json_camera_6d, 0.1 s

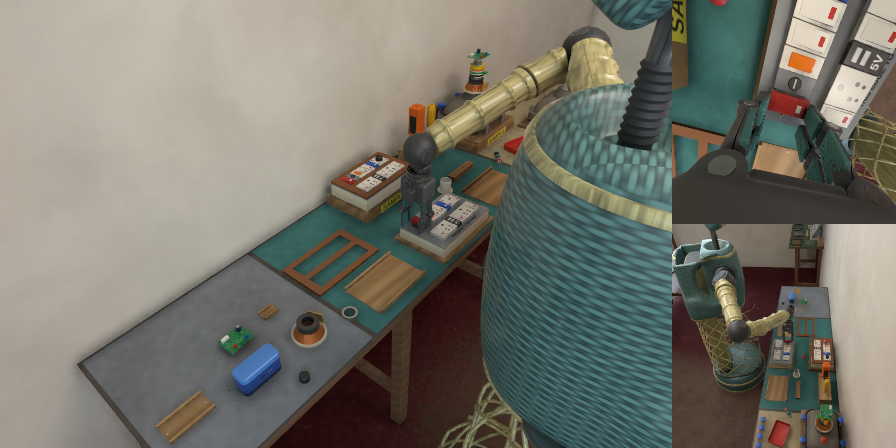R 227 -9 1400, 6 78 62, 74 39 -56, 45. Camera 933, -6 -79 -61
{"arm": {"position": [0.227, -0.009, 1.400], "rotation": [0.674, -0.492, 0.552, 0.737, 0.386, -0.556], "gripper": 0.045}}

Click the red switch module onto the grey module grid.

{"arm": {"position": [0.228, 0.001, 1.407], "rotation": [0.674, -0.488, 0.555, 0.737, 0.386, -0.555], "gripper": 0.035}}
